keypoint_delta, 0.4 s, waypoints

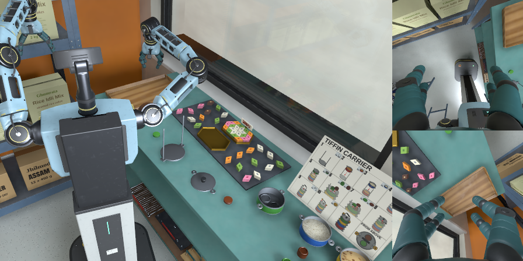R -168 744 1450, -1 96 27, -100 -1 -2, 48, tips 19 -30 131, 19 34 131, -19 34 131, -19 -34 131. L -657 644 1309, 0 100 0, 94 0 35, 112, tips 19 66 131, 19 -66 131, -19 -66 131, -19 66 131. Base. Camera 1083, 5 62 78, 100 -8 0

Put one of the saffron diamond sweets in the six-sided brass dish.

R593541508504493502540494527t500509500i500488499m500488499r500512499 L500500500501500500500500500 B500500500
